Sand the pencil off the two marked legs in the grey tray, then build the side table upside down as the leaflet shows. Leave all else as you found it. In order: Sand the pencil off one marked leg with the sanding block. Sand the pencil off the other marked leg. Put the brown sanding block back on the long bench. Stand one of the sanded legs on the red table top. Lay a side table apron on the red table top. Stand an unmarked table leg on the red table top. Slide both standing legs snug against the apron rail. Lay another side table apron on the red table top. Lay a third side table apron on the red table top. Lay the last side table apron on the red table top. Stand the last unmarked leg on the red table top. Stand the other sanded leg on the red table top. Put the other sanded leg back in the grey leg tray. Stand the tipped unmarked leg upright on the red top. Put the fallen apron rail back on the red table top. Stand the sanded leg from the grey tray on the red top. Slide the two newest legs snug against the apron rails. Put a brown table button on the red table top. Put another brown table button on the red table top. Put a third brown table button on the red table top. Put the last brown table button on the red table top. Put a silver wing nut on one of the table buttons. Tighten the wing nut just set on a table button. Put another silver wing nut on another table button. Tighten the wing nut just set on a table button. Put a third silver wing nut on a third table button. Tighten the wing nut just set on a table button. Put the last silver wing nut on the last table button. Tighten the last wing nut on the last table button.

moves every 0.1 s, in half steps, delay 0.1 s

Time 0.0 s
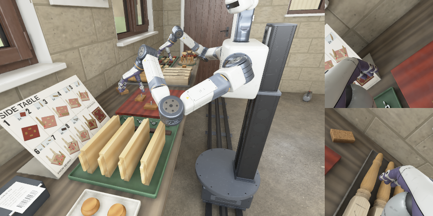C528 R505575596500600500403500526096t515488623i521606624m504606625r487607622l472604602e591574618 L460587470500600500597500474096t515512623i521394624m504394625r487393622l472396602e509581396

hold
E501510
E504535
E507564
E510584
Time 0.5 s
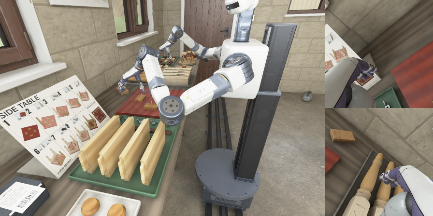C528 R505575596500600500403500526096t515488623i521606624m504606625r487607622l472604602e591574618 L460587470500600500597500474096t515512623i521394624m504394625r487393622l472396602e509581396

E509584
E507561
hold
hold
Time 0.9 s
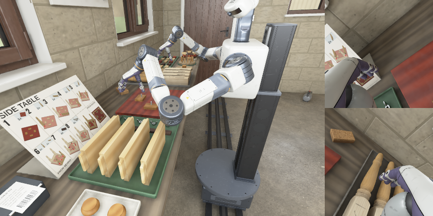C528 R505575596500600500403500526096t515488623i521606624m504606625r487607622l472604602e591574618 L460587470500600500597500474096t515512623i521394624m504394625r487393622l472396602e509581396

hold
hold
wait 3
R500494500e500494500 L500494500e500494500
R500480500e500480500 L500480500e500480500
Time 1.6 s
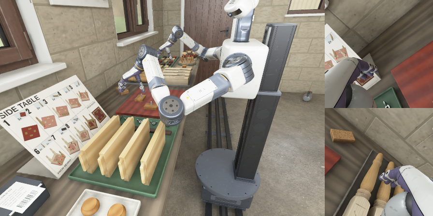C528 R505575596500600500403500526096t515488623i521606624m504606625r487607622l472604602e591574618 L460587470500600500597500474096t515512623i521394624m504394625r487393622l472396602e509581396

R500460500e498462500 L500460500e500462500
R500446500e496450500 L500446500e498450502
R500440500e494448500 L500440500e496446502
R500450500e498454500 L500450500e498454502
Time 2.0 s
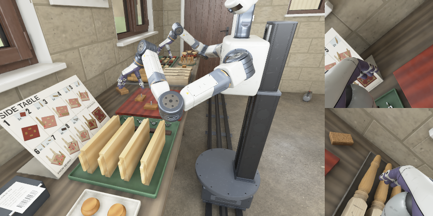C528 R505568596500600500403500526096t515488623i521606624m504606625r487607622l472604602e590568618 L460580470500600500597500474096t515512623i521394624m504394625r487393622l472396602e509574396

R500458500e500458500 L500456500e500456500
R500460500e502458500 L500460500e502458500
R500456500e502454500 L500456500e500454500
R500460500e504456500 L500462500e502458498
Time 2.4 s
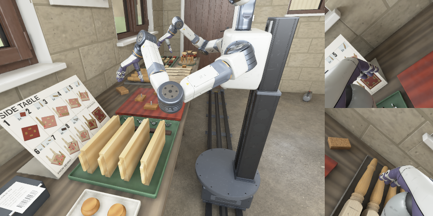C528 R505559596500600500403500526096t515488623i521606624m504606625r487607622l472604602e590559618 L460571470500600500597500474096t515512623i521394624m504394625r487393622l472396602e508565397

R500476500e506468500 L500476500e504470496
hold
hold
R500500500
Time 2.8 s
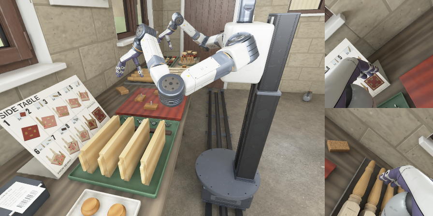C528 R505554596500600500403500526096t515488623i521606624m504606625r487607622l472604602e591552618 L460565470500600500597500474096t515512623i521394624m504394625r487393622l472396602e509559396

hold
hold
B500500499
B500499494
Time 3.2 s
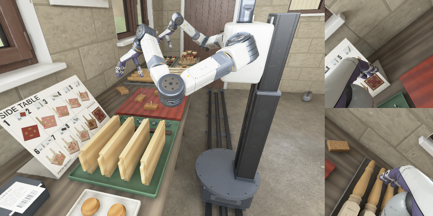C528 R505554596500600500403500526096t515488623i521606624m504606625r487607622l472604602e591552618 L460565470500600500597500474096t515512623i521394624m504394625r487393622l472396602e509559396

B500498485
B500497473
B500496463
B500495453
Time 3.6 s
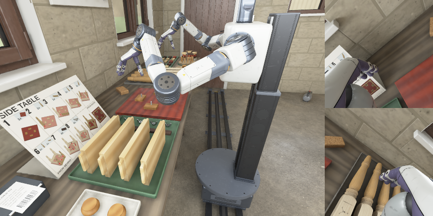C528 R512554602500600500405500531096t515488623i521606624m504606625r487607622l472604602e597552620 L460565479500600500595500469096t515512623i521394624m504394625r487393622l472396602e506559401

B501494445
B501493437
B501492430
B502491424
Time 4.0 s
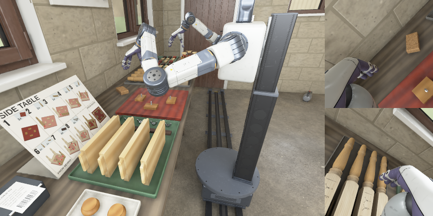C528 R534554620500600500411500547096t515488623i521606624m504606625r487607622l472604602e619552623 L463566508500600500589500453096t515512623i521394624m504394625r487393622l472396602e495559421

B503491422
B503491418
B503491418
B504491418
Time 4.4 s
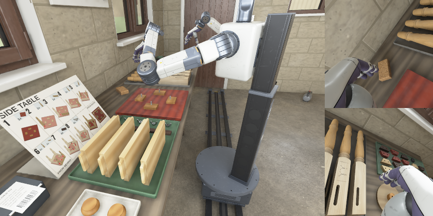C528 R570554639500600500425500566096t515488623i521606624m504606625r487607622l472604602e652552622 L474565546500600500575500434096t515512623i521394624m504394625r487393622l472396602e485559454

B505492420
B505493424
B504493430
B504494436
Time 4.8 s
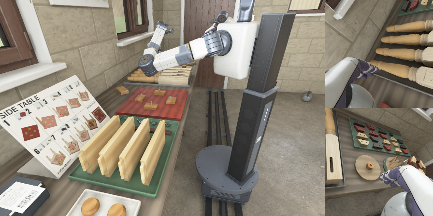C528 R607554650500600500442500581096t515488623i521606624m504606625r487607622l472604602e684552614 L492565581500600500558500419096t515512623i521394624m504394625r487393622l472396602e483559490

B504496443
B504496450
B503497461
B503498470
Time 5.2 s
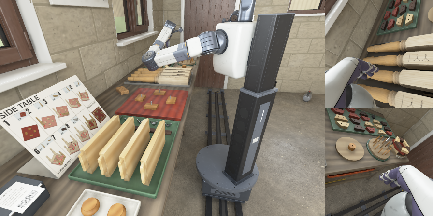C528 R634554651500600500456500590096t515488623i521606624m504606625r487607622l472604602e705552603 L509565602500600500544500410096t515512623i521394624m504394625r487393622l472396602e485559515

B501499481
B500499492
hold
hold
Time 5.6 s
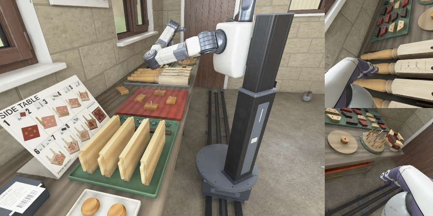C528 R641554651500600500460500592096t515488623i521606624m504606625r487607622l472604602e712552598 L515565608500600500540500408096t515512623i521394624m504394625r487393622l472396602e487559524

hold
hold
hold
hold
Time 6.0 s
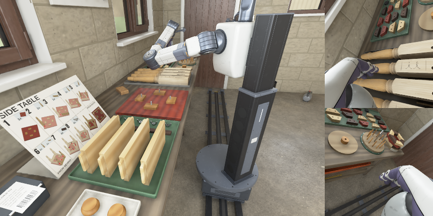C528 R641554651500600500460500592096t515488623i521606624m504606625r487607622l472604602e712552598 L515565608500600500540500408096t515512623i521394624m504394625r487393622l472396602e487559524

hold
L480508493500490500500t500496501i500504501m500505500r500505500l500503502
L461518482503480500500t500494501i500507501m500501500r500506500l500504502
L438526472503470500500t500488503i500506502m500503501r500506500l500504502
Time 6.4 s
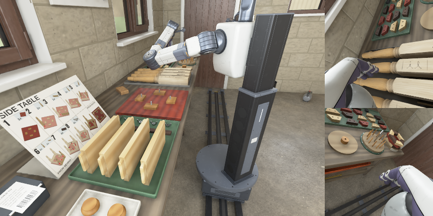C528 R641554651500600500460500592096t515488623i521606624m504606625r487607622l472604602e712552598 L513566607500600500543500410096t515510624i521397625m504396625r488396622l472397603e487559524

L427528467506464499500t500494500i500504500m500505500r500504500
L423528466506462499500t500496500i500504500m500507500r500505500l500505502
L424526467506460499500i500503499m500504499r500505500
L424526467506460499500t500499500i500502500m500505500
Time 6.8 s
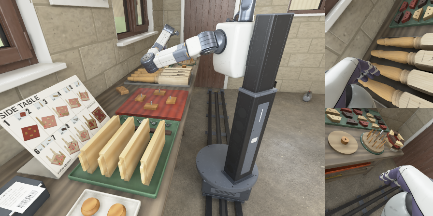C528 R641554651500600500460500592096t515488623i521606624m504606625r487607622l472604602e712552598 L499571601500600504563503422084t515502625i521404626m504402625r488402622l472402605e484562514

L423526466506460499500t500488501i500505501m500503500
L421528462506460499500t501474500i500512501m500507500
L421528462506460499500t500496500i500502500m500501500
L422528460507460500500t500510499i500496499e489496451
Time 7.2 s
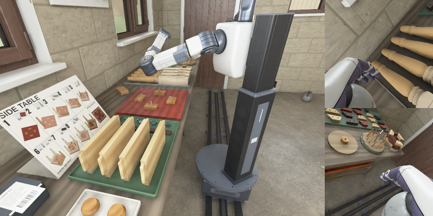C528 R641554651500600500460500592096t515488623i521606624m504606625r487607622l472604602e712552598 L484577594500600508582505442061t516486626i521412627m504407625r488405622l472404606e482563505

L421530459507460500500i500493499
L417530457506460499500
L416532455506462499500
L416534455506462499500
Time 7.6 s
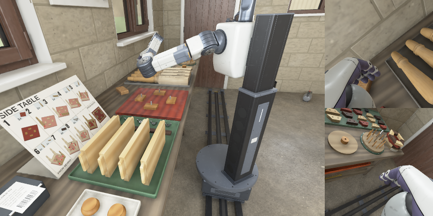C528 R641554651500600500460500592096t515488623i521606624m504606625r487607622l472604602e712553598 L468582586498599511594506466079t515500625i521406626m504406625r488405622l472405606e480563495

L415538453507460500500
L414538454508460499500
L416540455508460499500
L417540457507460498500e500498477
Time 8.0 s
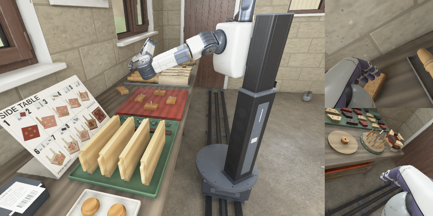C528 R641554651500600500460500592096t515488623i521606624m504606625r487607622l472604602e712553598 L452589578495599516599506492080t515501625i521406625m504406625r488405622l472405606e480563487

L419542458506460499500e501500486
L422540463507460500500e502504494
L426540465508460499500
L431538472508460499500
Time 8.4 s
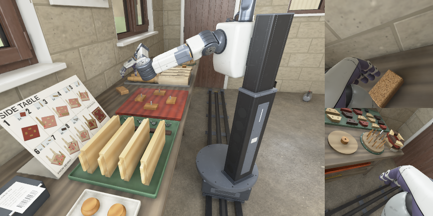C528 R641554651500600500460500592096t515488623i521606624m504606625r487607622l472604602e712552598 L436597570491598518598505519080t515501625i521406625m504406625r488405622l472405606e480563484

L437536477507460498500
L445536486507460498500
L452530491507462498500
L465524496506470499500
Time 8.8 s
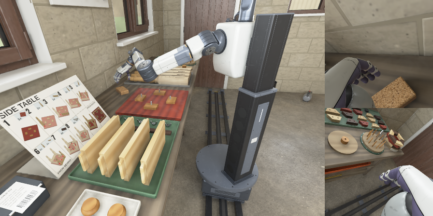C528 R641554651500600500460500592096t515488623i521606624m504606625r487607622l472604602e712552598 L424604566488597521590502544080t515501625i521406625m504406625r488405622l472405606e481567488

L478516499504478501500
L490508500
hold
L498500499500500500500
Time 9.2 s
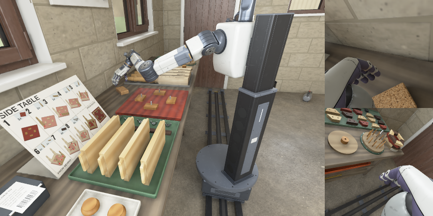C528 R641554651500600500460500592096t515488623i521606624m504606625r487607622l472604602e712552598 L420607566485597522583500555080t515501625i521406625m504406625r488405622l472405606e482569493

L500500500
hold
L500512500
L503536500
L503560500
L503572500
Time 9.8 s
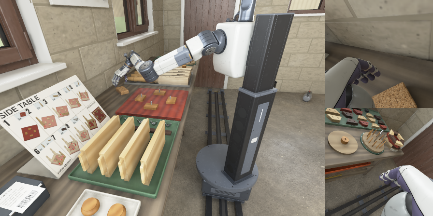C528 R641554651500600500460500592096t515488623i521606624m504606625r487607622l472604602e712552598 L420610566485597522583500555080t515501625i521406625m504406625r488405622l472405606e483570493

L501566498
L501556498e506512502
L500538500
hold
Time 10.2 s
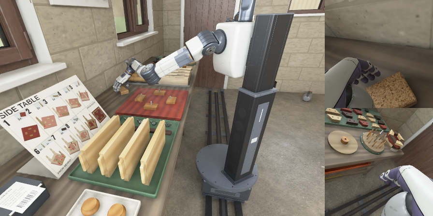C528 R641554651500600500460500592096t515488623i521606624m504606625r487607622l472604602e712552598 L420622565486597522583500555080t515501625i521406625m504406625r488405622l472405606e485574494

hold
hold
L501500498t500489500i500511500m500512500r500512500l501520503
hold
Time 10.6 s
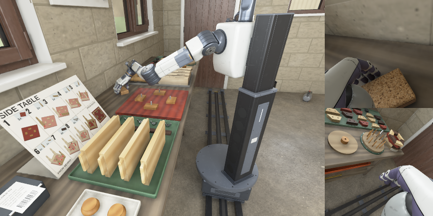C528 R641554651500600500460500592096t515488623i521606624m504606625r487607622l472604602e712552598 L420625565486597522583500555080t515501625i521406625m504406625r488405622l472405606e485574494

Lt500489500i500511500m500512500r500512500l500517502
Lt499500500i500511500m500512500r500512500l500501500
Lt499501500i500501500m500504500r500505500l500497500
Lt500484499i500505499m500501499
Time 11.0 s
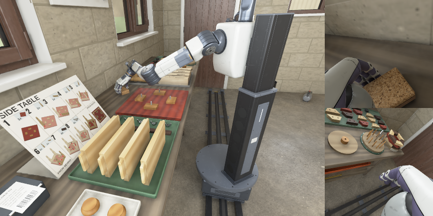C528 R641554651500600500460500592096t515488623i521606624m504606625r487607622l472604602e712552598 L420625565486597522583500555059t515494625i521419626m504421626r488422622l472423609e485574494

Lt502464494i500510498m500502498
Lt503455489i500518497m500507498r500505499l500501500
L500490500t503460490i499521497m500511498l500502500
L500474500t502459489i499527496m500516497
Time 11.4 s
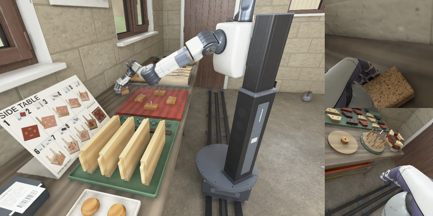C528 R641554651500600500460500592096t515488623i521606624m504606625r487607622l472604602e712552598 L420625565486597521583500555056t516488624i521416625m504418625r487419622l472420609e485574494

L499458502r501508499l500502500
L500450500l500502500
L500450500i500525495
L500458500
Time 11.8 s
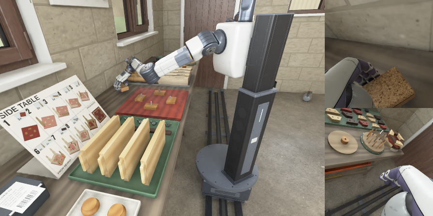C528 R641554651500600500460500592096t515488623i521606624m504606625r487607622l472604602e712552598 L420617565485597522583500555056t517489625i520418625m503419625r488421621l472422609e484572493

L500472500t501458488l501502500
L500488500
hold
hold
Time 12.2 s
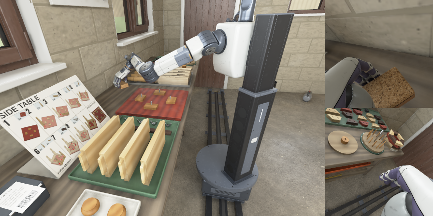C528 R641554651500600500460500592096t515488623i521606624m504606625r487607622l472604602e712552598 L420612565486597522583500555056t517490625i520418625m504420625r488421621l473423609e483570493

L503484502500508500500
L508470503502520501500
L516464505502530501500
L528474509502538501500
L539480518503542502500
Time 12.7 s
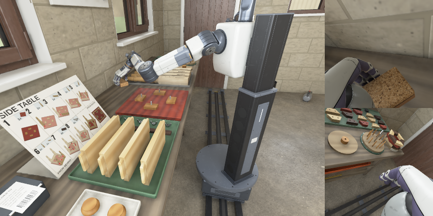C528 R641554651500600500460500592096t515488623i521606624m504606625r487607622l472604602e712552598 L422608566487596523589500546056t517490625i520418625m504420625r488421621l473423609e482568489

L549486522502542504500
L556488525500542503500e494482465
L562490528500542503500t500457488i500524496m501513497r500507499l499502500
L570492531502542501500
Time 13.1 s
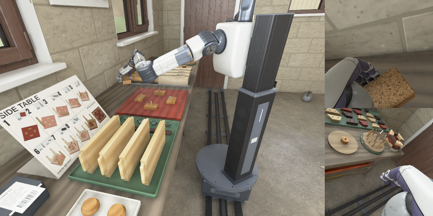C528 R641554651500600500460500592096t515488623i521606624m504606625r487607622l472604602e712552598 L431605570492596527598502520056t517490625i520418625m504420625r488421621l473423609e481566481

L572492530502542501500
L574494532500542500500
L576494533499542502500
L577496534499542502500
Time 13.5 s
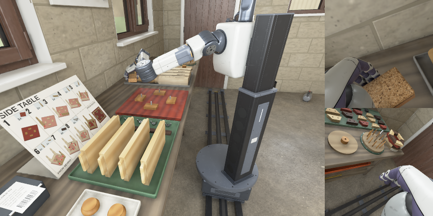C528 R641554651500600500460500592096t515488623i521606624m504606625r487607622l472604602e712553598 L445603576499596529600503492056t516490625i520418625m504420625r487422621l472424609e480564477

L576496533499542502500
L577496534500542500500
L577496531500542500500e498494503
L575494530500542500500
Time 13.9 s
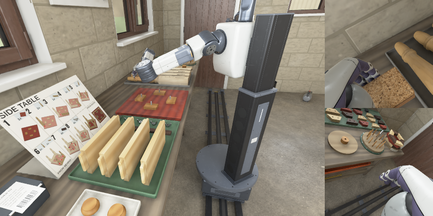C528 R641554651500600500460500592096t515488623i521606624m504606625r487607622l472604602e712553598 L460603583506596527593504465056t516490625i520418625m504420625r487422621l472424609e481564477

L572494528499542502500
L571496529500542500500t499457488
L569496528500542500500
L565496524498542499500
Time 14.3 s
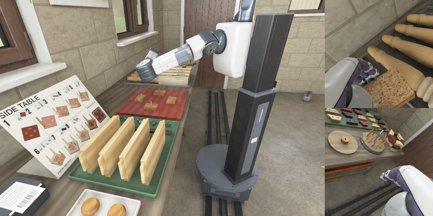C528 R641554651500600500460500592096t515488623i521606624m504606625r487607622l472604602e712552598 L474602588512596524580505440056t516490625i520418625m504420625r487422621l472424609e480564478

L561494522497542500500
L559494522499542502500
L557496521500542500500
L554496521498542499500
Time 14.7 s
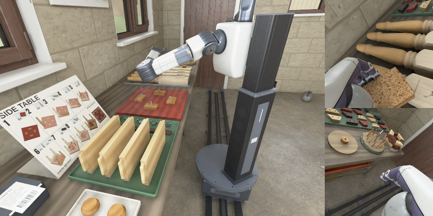C528 R641554651500600500460500592096t515488623i521606624m504606625r487607622l472604602e712552598 L487601593518597518560504420056t516490625i520418625m504420625r487422622l472423609e480565482

L551494519498542499500
L547496518497542500500
L543496516497542500500
L541496516498540499500
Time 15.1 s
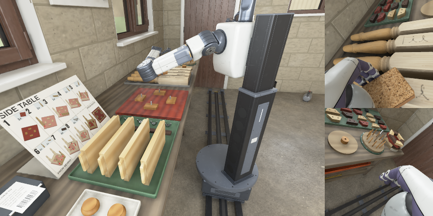C528 R641554651500600500460500592096t515488623i521606624m504606625r487607622l472604602e712552598 L497600596522597511535503406056t516490625i520418625m504420625r487422622l472423609e481566486

L539496515498542499500
L536498512498542499500
L533498513498542499500
L530498513498540499500
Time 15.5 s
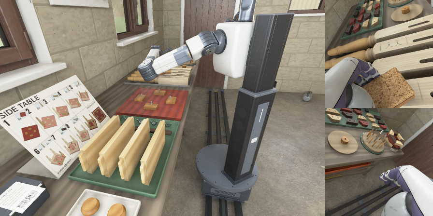C528 R641554651500600500460500592096t515488623i521606624m504606625r487607622l472604602e712552598 L505599599525597503508501400056t516490625i520418625m504420625r487422622l472423609e481567492

L527498514498540499500
L521500511498532499500
L514500508498522499500
L508500503498512499500
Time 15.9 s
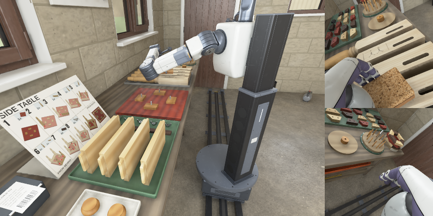C528 R641554651500600500460500592096t515488623i521606624m504606625r487607622l472604602e712552598 L510599601525597496482500402056t516490625i520418625m504420625r487422622l472423609e483569499

hold
hold
Lt498457488r501507499l501502500
hold
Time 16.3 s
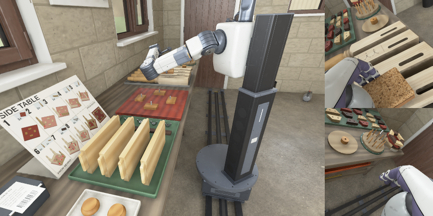C528 R641554651500600500460500592096t515488623i521606624m504606625r487607622l472604602e712552598 L511599601525596494477500403056t516490625i520418625m504420625r487422622l472423609e483569501

L499506502
L499518502
L499530502
L500534500502500501500
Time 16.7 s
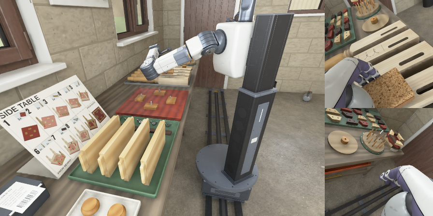C528 R641554651500600500460500592096t515488623i521606624m504606625r487607622l472604602e712552598 L511601601525596494477500403056t514490624i521419625m504420625r487421622l472423609e483569501

L500534500
L500530503
L500522503t501456488i500523496l500502500
L500512500
